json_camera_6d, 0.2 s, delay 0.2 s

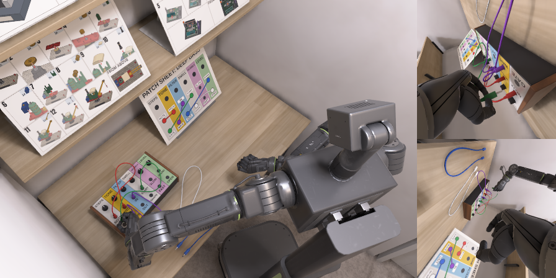R 136 82 1363, -60 -46 65, -78 49 -38, 12, tips 14 22 90, 14 57 92, 6 37 62, -9 33 56, -18 33 50. L -335 302 1269, -84 -19 50, -45 76 -47, 2, tips 15 -28 90, 15 -47 92, 6 -38 52, -8 -36 47, -18 -35 42. Base. Camera 2187, 6 -51 -86
{"right": {"position": [0.136, 0.082, 1.363], "rotation": [0.147, 0.739, 0.657, -0.784, 0.492, -0.379], "gripper": 0.012, "thumb": [0.014, 0.022, 0.090], "index": [0.014, 0.057, 0.092], "middle": [0.006, 0.037, 0.062], "ring": [-0.009, 0.033, 0.056], "little": [-0.018, 0.033, 0.050]}, "left": {"position": [-0.335, 0.302, 1.269], "rotation": [0.287, 0.626, 0.726, -0.454, 0.756, -0.472], "gripper": 0.002, "thumb": [0.015, -0.028, 0.090], "index": [0.015, -0.047, 0.092], "middle": [0.006, -0.038, 0.052], "ring": [-0.008, -0.036, 0.047], "little": [-0.018, -0.035, 0.042]}, "base": [0.000, 0.000, 0.000]}

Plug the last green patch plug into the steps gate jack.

{"right": {"position": [0.136, 0.082, 1.363], "rotation": [0.147, 0.740, 0.657, -0.784, 0.492, -0.379], "gripper": 0.012, "thumb": [0.014, 0.022, 0.090], "index": [0.014, 0.057, 0.091], "middle": [0.006, 0.037, 0.062], "ring": [-0.009, 0.033, 0.056], "little": [-0.018, 0.033, 0.049]}, "left": {"position": [-0.337, 0.309, 1.283], "rotation": [0.313, 0.614, 0.725, -0.454, 0.767, -0.453], "gripper": 0.000, "thumb": [0.016, -0.037, 0.086], "index": [0.017, -0.039, 0.087], "middle": [0.006, -0.038, 0.053], "ring": [-0.008, -0.036, 0.046], "little": [-0.018, -0.035, 0.042]}, "base": [0.000, 0.000, 0.000]}
